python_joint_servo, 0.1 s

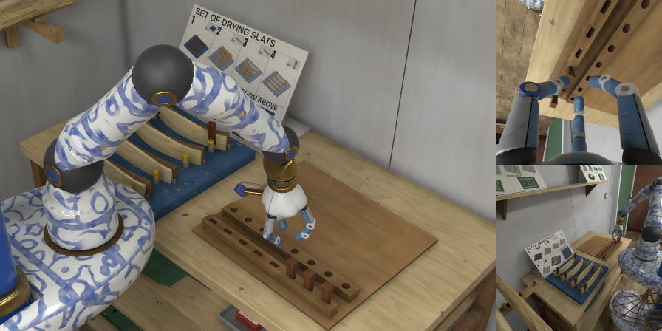R joints 83 36 48 121 -40 33 -8, 378 -268 146, 14 0 -99, 99 -1 14, 34, tips 0 -25 146, 22 13 147, -22 12 146. Torso joints 561. Base. Camera -571 -1032 1240, 59 54 -60, 69 -73 2
arm.servo_j([1.456, 0.632, 0.845, 2.105, -0.697, 0.582, -0.141])
arm.gripper.move(0.034)
arm.move_thumb(0.000, -0.025, 0.146)
arm.move_index(0.022, 0.013, 0.147)
arm.move_middle(-0.022, 0.012, 0.146)
torso.move(0.561)
base.move(0.000, 0.000, 0.000)

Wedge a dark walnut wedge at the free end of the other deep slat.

arm.servo_j([1.445, 0.703, 0.772, 2.084, -0.783, 0.538, -0.114])
arm.move_thumb(0.000, -0.024, 0.146)
arm.move_index(0.022, 0.013, 0.146)
